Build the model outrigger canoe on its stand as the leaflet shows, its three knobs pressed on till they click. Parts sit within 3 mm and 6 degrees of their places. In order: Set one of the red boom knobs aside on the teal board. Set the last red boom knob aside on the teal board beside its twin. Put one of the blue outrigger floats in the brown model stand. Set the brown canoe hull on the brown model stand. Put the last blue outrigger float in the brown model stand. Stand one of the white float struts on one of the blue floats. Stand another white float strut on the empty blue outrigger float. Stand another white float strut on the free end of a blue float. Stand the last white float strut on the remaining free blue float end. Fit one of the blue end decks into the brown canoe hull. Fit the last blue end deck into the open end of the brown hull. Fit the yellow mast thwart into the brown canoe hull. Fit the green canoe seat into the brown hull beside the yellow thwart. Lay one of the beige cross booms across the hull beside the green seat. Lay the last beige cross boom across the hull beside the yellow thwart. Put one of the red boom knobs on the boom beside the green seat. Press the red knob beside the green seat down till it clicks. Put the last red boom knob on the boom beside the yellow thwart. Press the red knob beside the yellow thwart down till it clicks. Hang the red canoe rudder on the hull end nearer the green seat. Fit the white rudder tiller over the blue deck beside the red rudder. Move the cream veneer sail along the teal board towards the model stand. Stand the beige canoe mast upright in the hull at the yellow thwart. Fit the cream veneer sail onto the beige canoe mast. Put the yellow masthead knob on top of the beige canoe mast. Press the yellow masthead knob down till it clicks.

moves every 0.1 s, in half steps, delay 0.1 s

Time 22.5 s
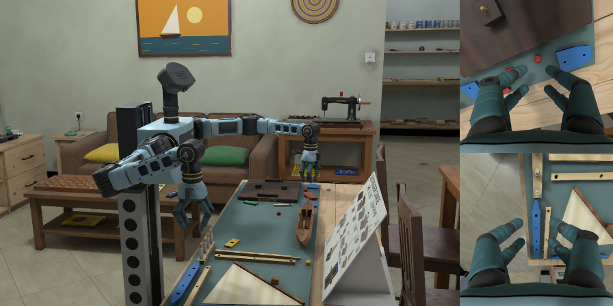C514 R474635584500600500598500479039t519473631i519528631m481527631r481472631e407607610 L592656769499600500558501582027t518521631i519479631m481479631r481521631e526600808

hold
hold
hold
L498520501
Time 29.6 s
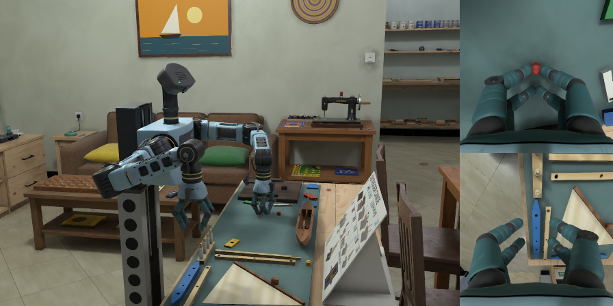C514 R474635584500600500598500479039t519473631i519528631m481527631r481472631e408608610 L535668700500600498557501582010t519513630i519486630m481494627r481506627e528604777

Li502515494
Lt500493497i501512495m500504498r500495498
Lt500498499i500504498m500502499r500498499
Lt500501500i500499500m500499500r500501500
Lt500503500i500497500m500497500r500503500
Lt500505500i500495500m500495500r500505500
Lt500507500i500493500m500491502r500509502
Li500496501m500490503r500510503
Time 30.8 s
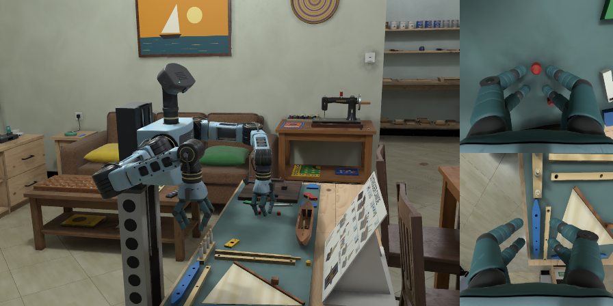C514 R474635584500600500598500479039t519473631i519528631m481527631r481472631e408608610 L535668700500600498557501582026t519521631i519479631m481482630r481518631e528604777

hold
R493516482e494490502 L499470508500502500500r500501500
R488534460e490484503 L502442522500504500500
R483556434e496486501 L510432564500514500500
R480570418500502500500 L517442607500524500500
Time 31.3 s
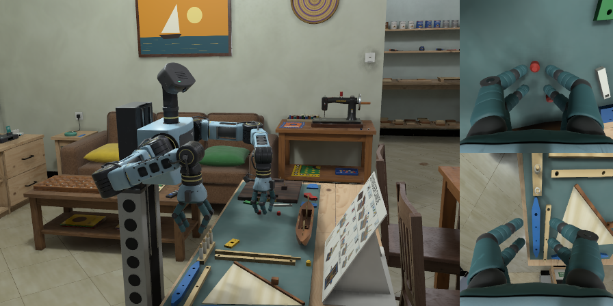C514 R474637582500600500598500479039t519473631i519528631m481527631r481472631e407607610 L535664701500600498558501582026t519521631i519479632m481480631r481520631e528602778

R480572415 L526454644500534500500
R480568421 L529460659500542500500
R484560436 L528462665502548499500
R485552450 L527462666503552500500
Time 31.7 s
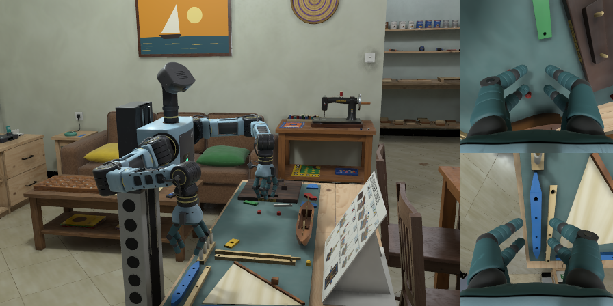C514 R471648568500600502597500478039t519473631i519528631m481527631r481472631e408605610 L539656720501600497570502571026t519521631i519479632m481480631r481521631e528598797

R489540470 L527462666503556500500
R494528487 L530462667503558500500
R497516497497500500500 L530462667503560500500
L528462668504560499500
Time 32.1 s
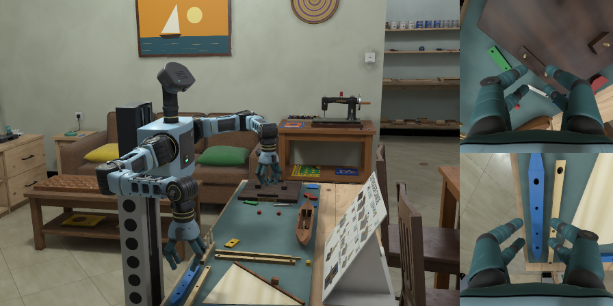C514 R469656562500600501597500478039t519473631i519528631m481527631r481472631e409605609 L544649746501600497588501547026t519521631i519479632m481480631r481521631e520596821

L528462668503560500500
L528462668503558500500
L528462665503554500500
L529464662503550500500
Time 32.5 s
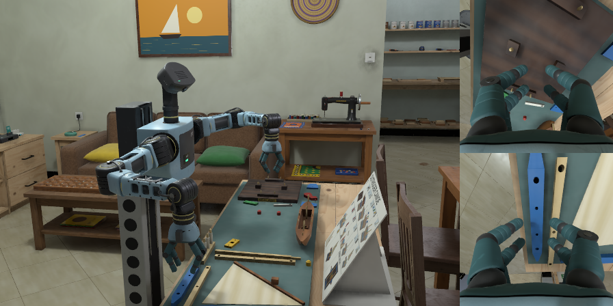C514 R469657562500600500597500478039t519473631i519528631m481527631r481472631e409605609 L550643773500600498599500515026t519521631i519479632m481480631r481521631e507596838

L525466652503544500500
L522470639503536500500
L518474617503528500500
L514480594502520499500
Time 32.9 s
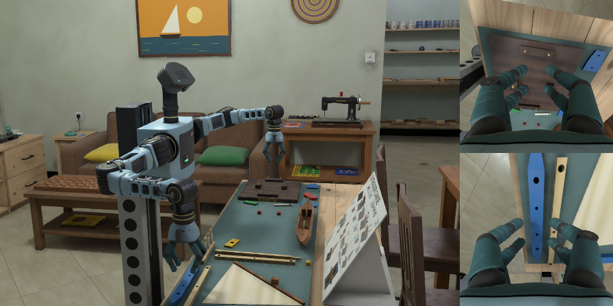C514 R469657562500600500597500478039t519473631i519528631m481527631r481472631e409605609 L555638798500600499599500489026t519521631i519479632m481480631r481521631e497597846

L511484568502514499500
L507490546
hold
hold
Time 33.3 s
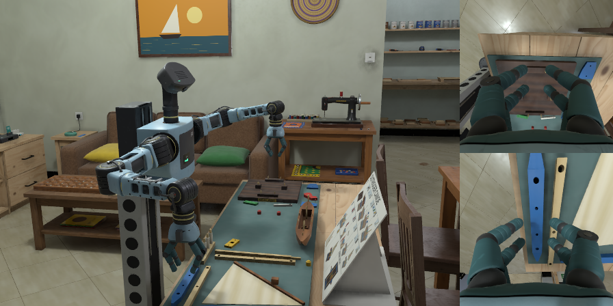C514 R469657562500600500597500478039t519473631i519528631m481527631r481472631e409605609 L557635811500600499598500480026t519521631i519479632m481480631r481521631e493597848

hold
hold
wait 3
R496522501t500503499i500495499m500495499r500504499
R496542501t500513497i500480495m500481495r500519495
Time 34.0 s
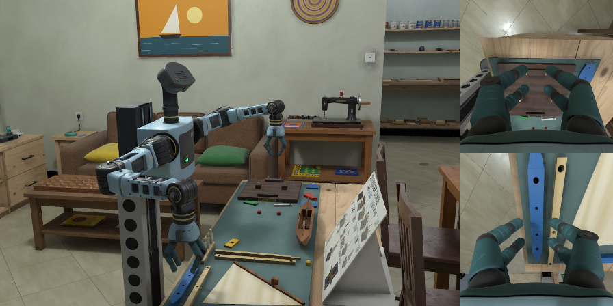C514 R469657562500600500597500478039t519473631i519528631m481527631r481472631e409605609 L558635812500600500598500479026t519521631i519479632m481480631r481521631e492597849

R496554501t500504499i500493499m500493499r500507499
R496548501t500514496i500479493m500479493r500521493
R497538503t500495502i500508502m500507502r500493502
R497526503t500495502r500492503
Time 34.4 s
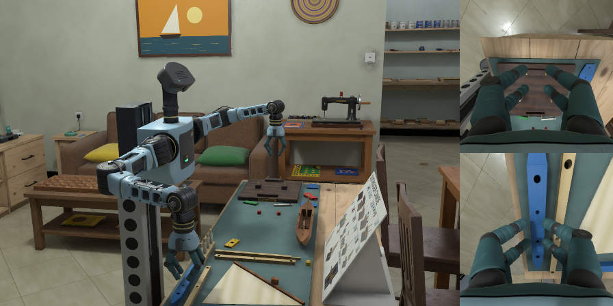C514 R469664562500600500597500478018t519481629i519515629m481515628r481484628e409605609 L558635812500600500598500479026t519521631i519479632m481480631r481521631e492597849

R498516501m500513504
Ri500515505m500515505
Ri500514504m500514504
Ri500516505m500516505
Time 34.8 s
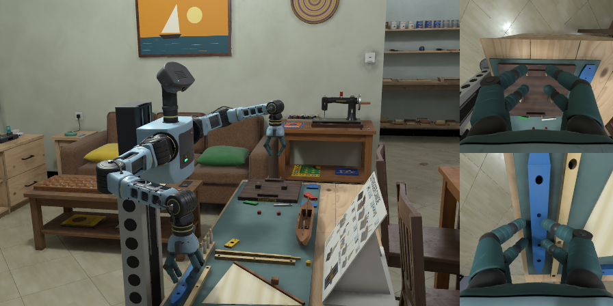C514 R468666562501600500597499478022t519477631i519515628m481515628r481478631e409605609 L557635813500600499598500479026t519521631i519479632m481480631r481521631e493597849

Ri500515504m500515504r500499500
Ri500508502m500508502 L499496498
Ri500498500m500499500
Ri500495499m500497500
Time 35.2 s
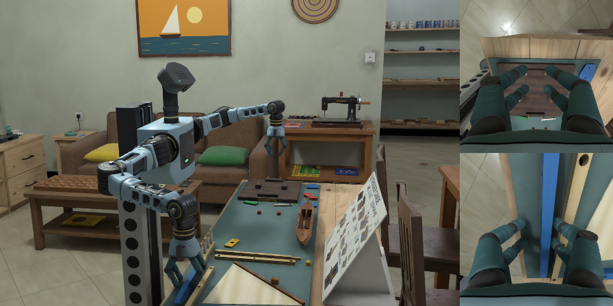C514 R469668561500600500597500478038t519476631i519530632m481530632r481476631e409605609 L558635812500600500598500479026t519521631i519479632m481480631r481521631e493597849

R498486501i500493499m500494499
R498468501m500495499e498506501
R498450501m500496499
R498444501
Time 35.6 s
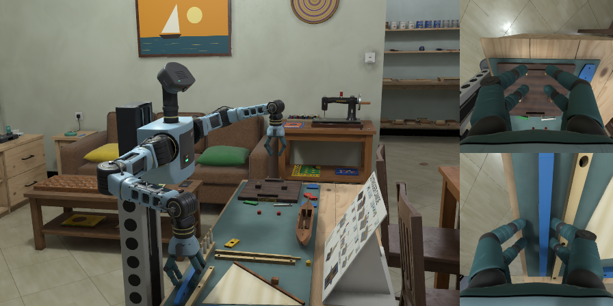C514 R469667562500600500597500478033t519476631i519526632m481526632r481476631e409605609 L558634812500600500598500479026t519521631i519479632m481480631r481521631e492597849

R498450501
R498462501
R498476501
hold
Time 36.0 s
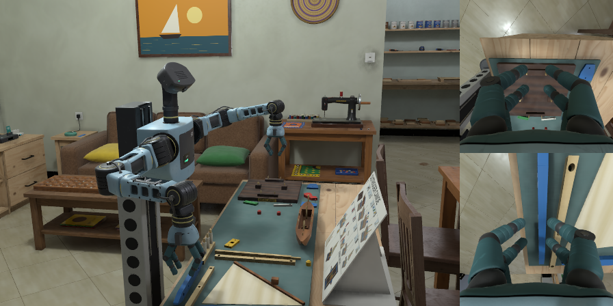C514 R469658562500600500597500478032t519476631i519524632m481524631r481476631e409605609 L558634812500600500598500479026t519521631i519479632m481480631r481521631e492597849

hold
hold
hold
R491474492
R482450481
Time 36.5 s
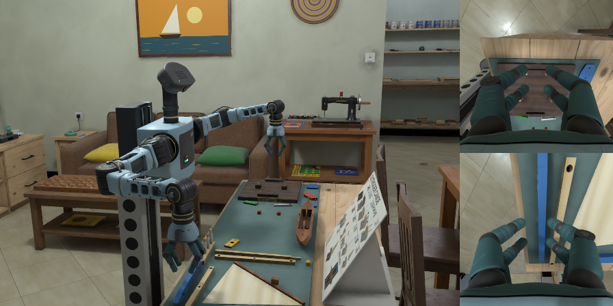C514 R469657562500600500597500478032t519476631i519524632m481524631r481476631e409605609 L558634812500600500598500479026t519521631i519479632m481480631r481521631e492597849

R475426472
R469418468
R472420471
R475432476
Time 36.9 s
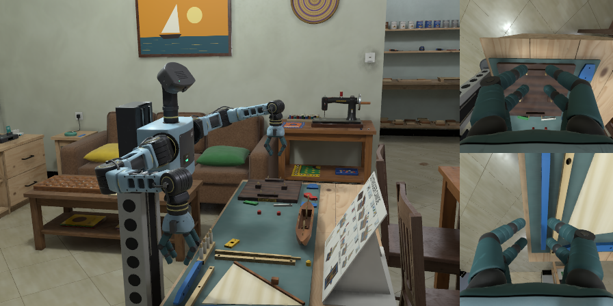C514 R465647558500600500597500478032t519476631i519524631m481524631r481476631e409604609 L558634812500600500598500479026t519521631i519479632m481480631r481521631e492597849

R482450484
R487466490
R492482493
hold
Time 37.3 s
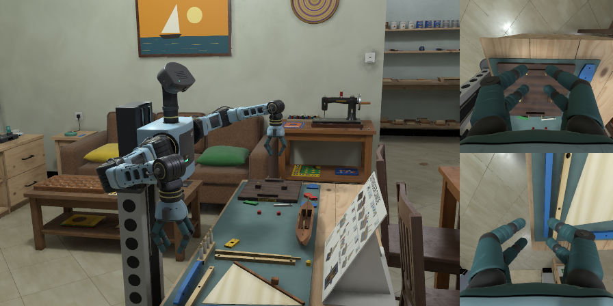C514 R462638554500600500597500478032t519476631i519524631m481524631r481476631e411603608 L558634812500600500598500479026t519521631i519479632m481480631r481521631e492597849

hold
hold
hold
R515490521
R533480540
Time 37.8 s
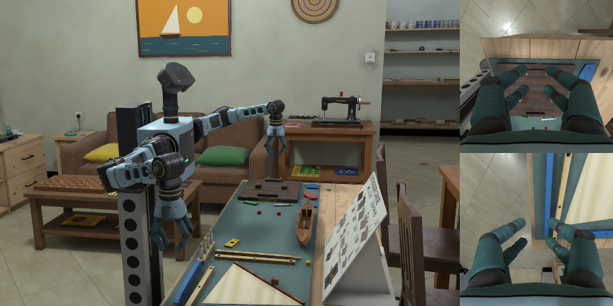C514 R462637554500600500597500478032t519476631i519524631m481524631r481476631e412603608 L558634812500600500598500479026t519521631i519479632m481480631r481521631e492597849

R549470561 L498500501
R555466568
R553468565
R545474556
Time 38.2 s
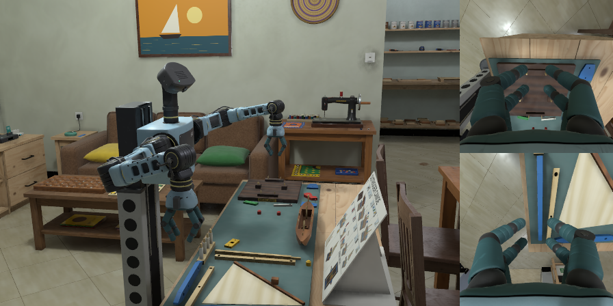C514 R470633563500600500597500478032t519476631i519524631m481524631r481476631e412602608 L558635812500600500598500479026t519521631i519479632m481480631r481521631e493597849

R533482540
R520488528
R510492515
hold
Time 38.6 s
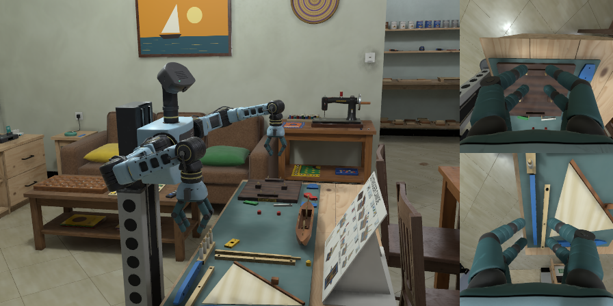C514 R475630569500600500597500478032t519476631i519524631m481524631r481476631e414601607 L558635812500600500598500479026t519521631i519479632m481480631r481521631e492597849

hold
hold
R494530492e495510504
R489564480e488514504
R485598469500498500500e484514505
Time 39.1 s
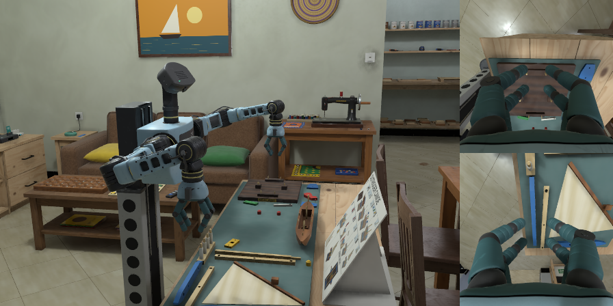C514 R476630569500600500597500478032t519476631i519524631m481524631r481476631e414602607 L558635812500600500598500479026t519521631i519479632m481480631r481521631e492597849

R480612462e484510505
R481608464e487510506
R483592470
R487566477
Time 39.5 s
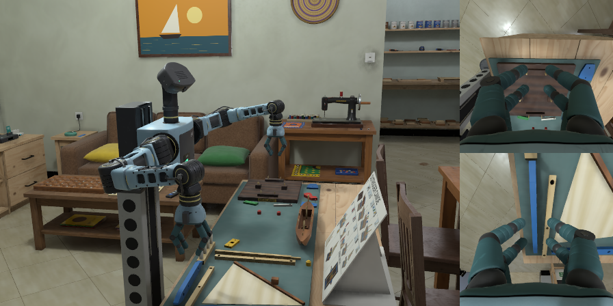C514 R473647564500600501598501478032t519476631i519524631m481524631r481476631e412604608 L558634812500600500598500479026t519521631i519479632m481480631r481521631e492597849

R490544485
R492524493
hold
hold
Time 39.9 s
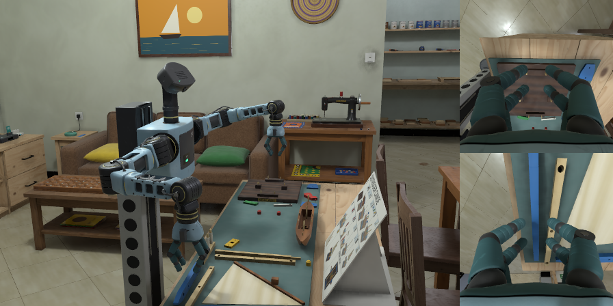C514 R472657561500600500598500479032t519476631i519524631m481524631r481476631e412604608 L558635812500600500598500479026t519521631i519479632m481480631r481521631e492597849

hold
hold
R493512503t500496500i500503500m500503500r500496500
R485526507500498500500
R483538508m500503500
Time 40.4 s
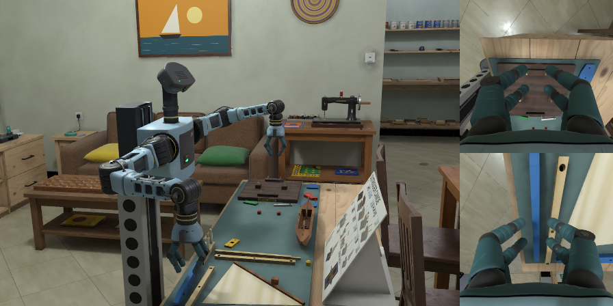C514 R471657561500600500598500479033t519476631i519525632m481524631r481476631e411604608 L558635812500600500598500479026t519521631i519479632m481480631r481521631e492597849

R485538507
R488530504
R493522503
R494512502
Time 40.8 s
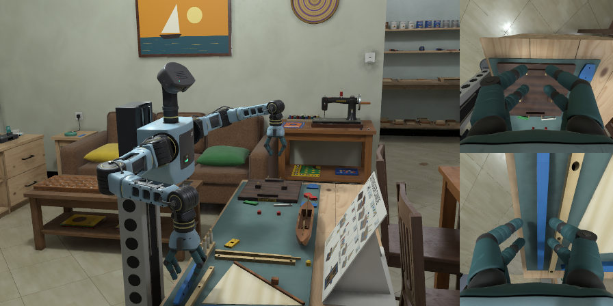C514 R469663562500600500598500479039t519472631i519527632m481527631r481472631e409605609 L558634812500600500598500479026t519521631i519479632m481480631r481521631e492597849

R493504503
R490496503
R485490504
R483488504
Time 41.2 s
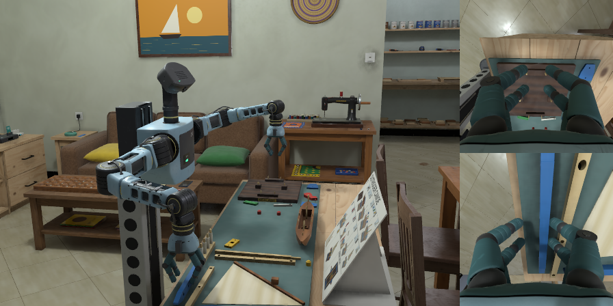C514 R468665562500600500598500479039t519472631i519527632m481527631r481472631e408605610 L558635812500600500598500479026t519521631i519479632m481480631r481521631e492597849

R481488505
R481490505
R481492505
R480494504
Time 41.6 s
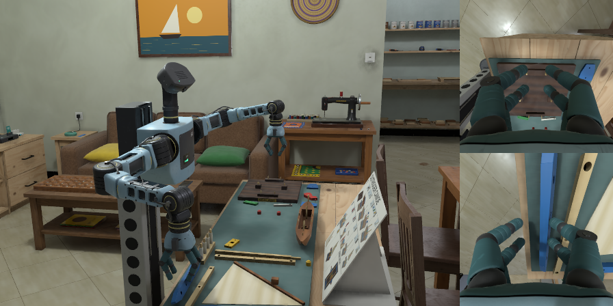C514 R465663563500600500598500479039t519472631i519527632m481527631r481472631e406605611 L558634812500600500598500479026t519521631i519479632m481480631r481521631e492597849

R483494504
R496482501
R512470498
R519466498
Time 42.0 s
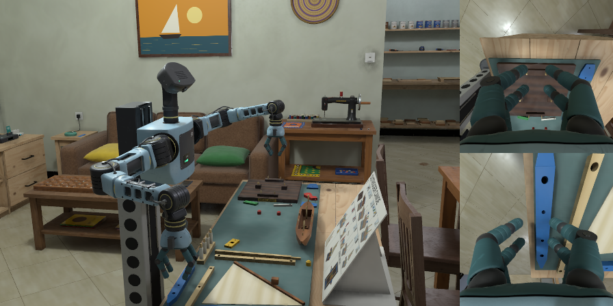C514 R463662563500600500598500479039t519472631i519527632m481527631r481472631e404606612 L558634812500600500598500479026t519521631i519479632m481480631r481521631e493597849

R519470498
hold
R504490499
hold
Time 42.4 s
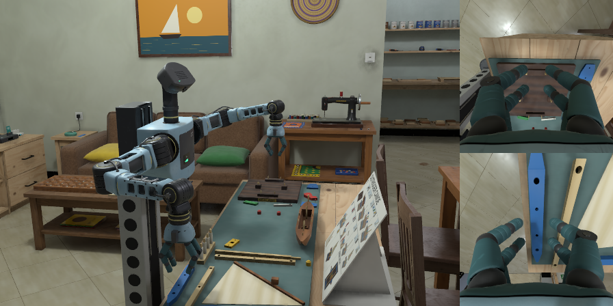C514 R466657562500600500598500479039t519472631i519527632m481527631r481472631e406605610 L558635812500600500598500479026t519521631i519479632m481480631r481521631e493597849

hold
hold
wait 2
R498520501
R497540500e497506503
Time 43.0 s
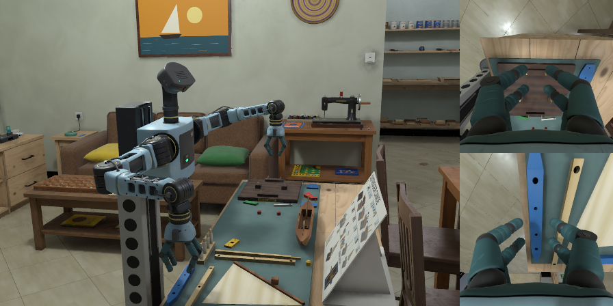C514 R466657562500600500598500479039t519472631i519527632m481527631r481472631e407605610 L558635812500600500598500479026t519521631i519479632m481480631r481521631e493597849

R497554500e498510501 Le500494500
R497552500
R498540501499500498500
R498528501
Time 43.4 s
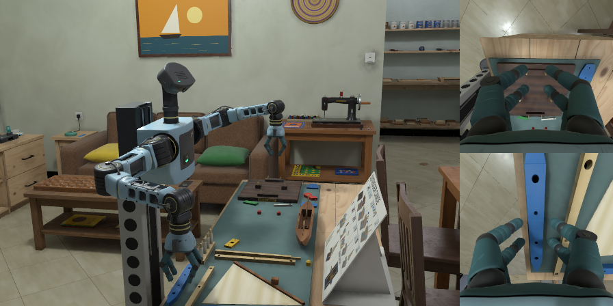C514 R466665562500600500598500479039t519472631i519527632m481527631r481472631e407606610 L558634812500600500598500479026t519521631i519479632m481480631r481521631e492597849

hold
hold
hold
hold
Rt500512500i500487500m500488500r500512500
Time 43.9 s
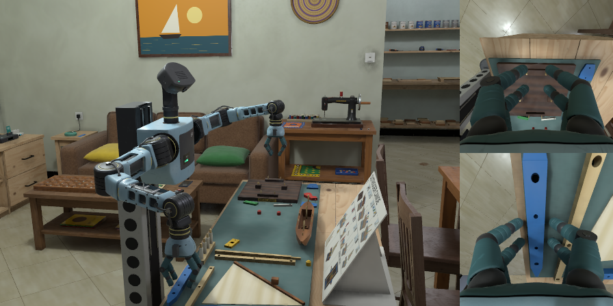C514 R466668562500600500598500479039t519472631i519527632m481527631r481472631e407606610 L558635812500600500598500479026t519521631i519479632m481480631r481521631e492596849

hold
Rt500512500m500488500r500512500
Rt500502499i500494498m500495498r500505498
Rt500507496i500485493m500487494r500513494
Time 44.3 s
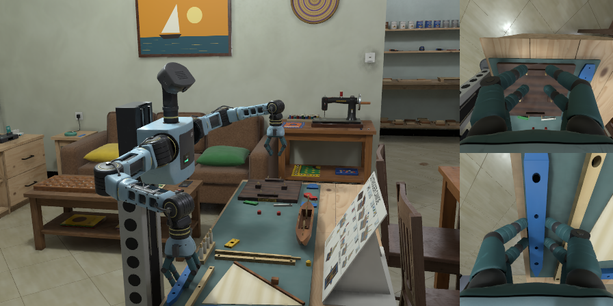C514 R466668562500600500598500479022t519481632i519520633m481519632r481481632e407606610 L558635812500600500598500479026t519521631i519479632m481480631r481521631e492596849

Rt500513493i500476488m500478489r500521489
R498488501t500515494i500476489m500477490r500523490
R498470501i500478490m500479491
R498444504t500514495r500522491
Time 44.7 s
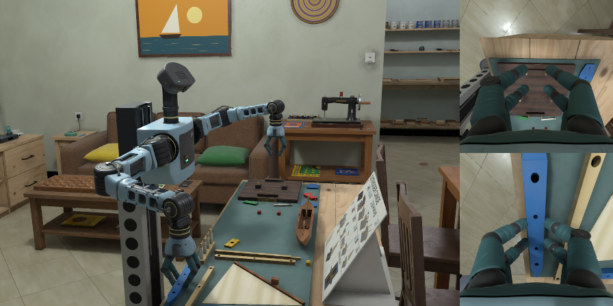C514 R466667562500600500598500479020t519481630i519518631m481518631r481481630e407606610 L558635812500600500598500479026t519521631i519479632m481480631r481521631e492596849

R501424507
R510410528500496500500
R524402561500488500500
R538416598500480500500e493502503
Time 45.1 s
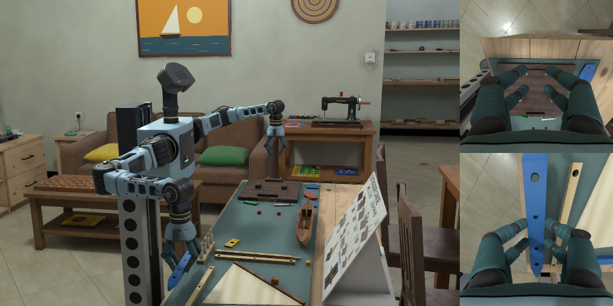C514 R467655564501600500598499481020t519481630i519518631m481518631r481481630e406605611 L558634812500600500598500479026t519521631i519479632m481480631r481521631e492596849

R549442627500476503500e498504501
R556472645501472502500e504506499
R559488655501468502500
R560496660503464500500
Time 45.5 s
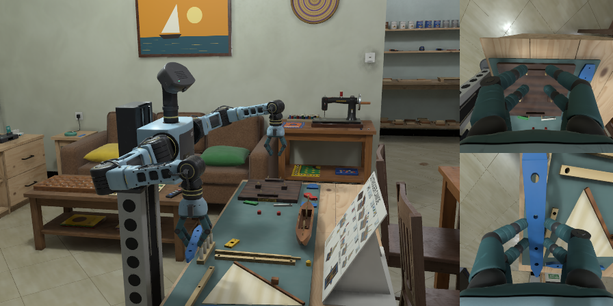C514 R476646584500600499600500494020t519481630i519518631m481518631r481481630e405606611 L558634812500600500598500479026t519521631i519479632m481480631r481521631e492596849

R561498661503462500500
R561498661503460500500
R561498661503458500500
R561500661503456500500
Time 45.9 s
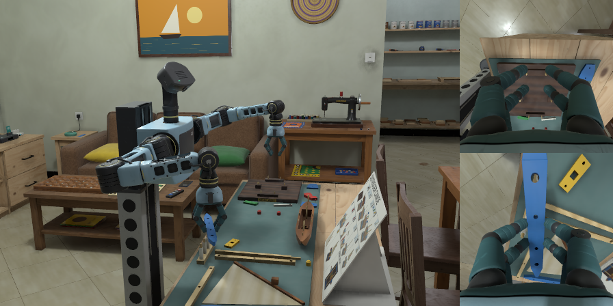C514 R487646609500600498599501515020t519481630i519518631m481518631r481481630e410604609 L558635812500600500598500479026t519521631i519479632m481480631r481521631e492596849

R561500661503454500500
R561500661504452499500
R561500661504452499500
R561498661504452499500e650462507
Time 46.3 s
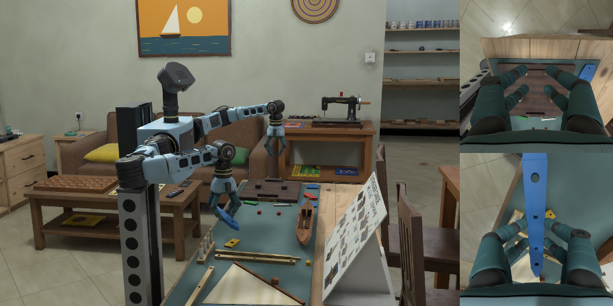C514 R498645635500600498592501540020t519481630i519518631m481518631r481481630e426599605 L558635812500600500598500479026t519521631i519479632m481480631r481521631e492596849

R561498661503452500500e659456521
R560498660503452500500e661454540
R560500660503452500500
R560498660503452500500
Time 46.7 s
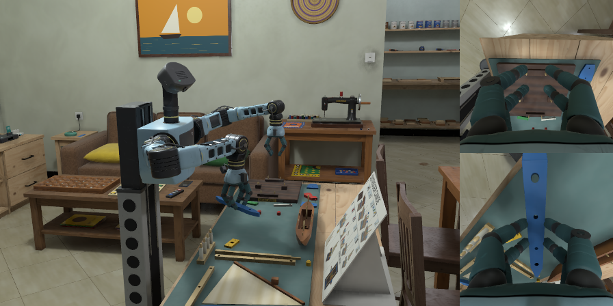C514 R509645661500600499578501563020t519481630i519518631m481518631r481481630e451592606 L558635812500600500598500479026t519521631i519479632m481480631r481521631e492596849

R559498661503454500500
R560498663502454499500
R560500663503456497500e627486618
R560500663503458497500e612490628
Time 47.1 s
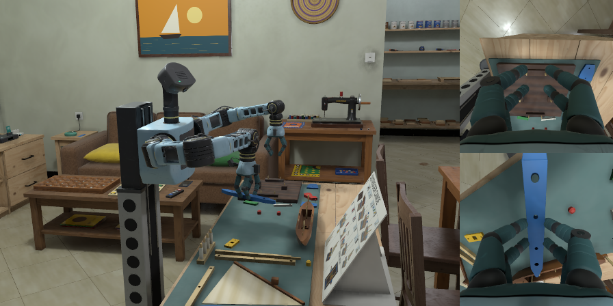C514 R519645686499600498559502581020t519481630i519518631m481518631r481481630e477588620 L558635812500600500598500479026t519521631i519479632m481480631r481521631e492596849

R560500660504460499500e598492640
R560500660502462499500
R560498660502464499500
R558502654503468497500
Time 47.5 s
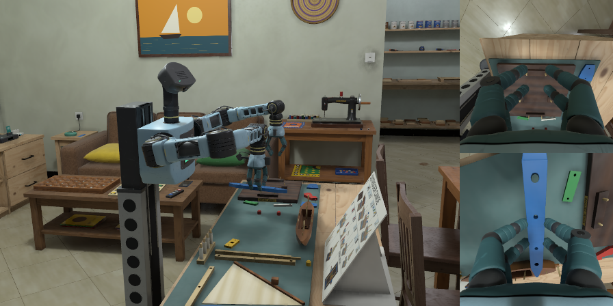C514 R530645712499600498540502592020t519481630i519518631m481518631r481481630e494586641 L558635812500600500598500479026t519521631i519479632m481480631r481521631e492596849

R553508645503472497500
R543524620503478497500
R530544584503482497500e512526594
R516554549503488497500
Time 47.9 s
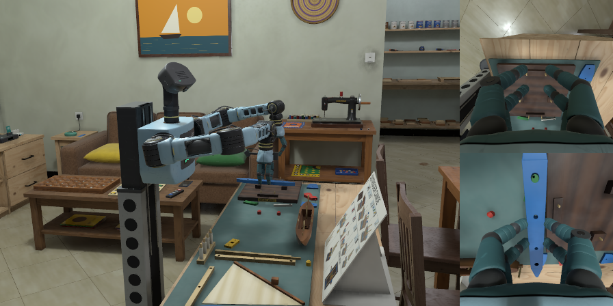C514 R540647734499600499525501597020t519481630i519518631m481518631r481481630e502589666 L558635813500600499598500479026t519521631i519479632m481480631r481521631e492596849

R508548522
R502534506
R498518501
hold
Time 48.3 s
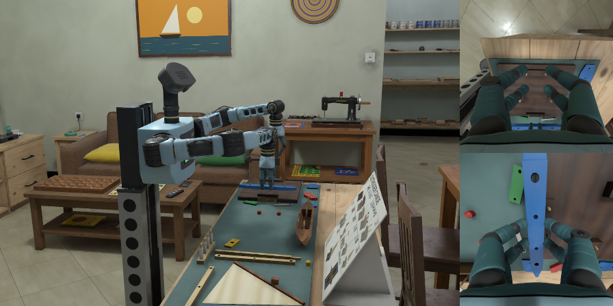C514 R541654739499600500521500598020t519481630i519518631m481518631r481481630e503593672 L558635812500600499598500479026t519521631i519479632m481480631r481521631e492596849

hold
hold
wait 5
R496498495
hold
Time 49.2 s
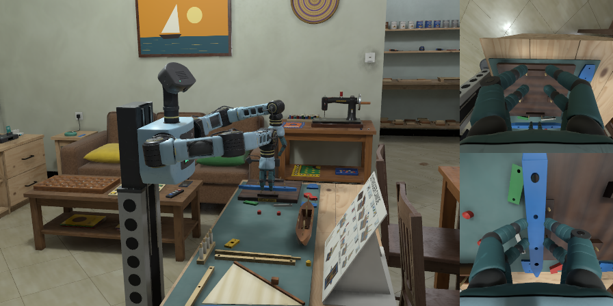C514 R541655739500600500521500598020t519481630i519518631m481518631r481481630e503593672 L558635812500600499598500479026t519521631i519479632m481480631r481521631e492596849

hold
hold
R499500498
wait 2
R500502516
R502504532
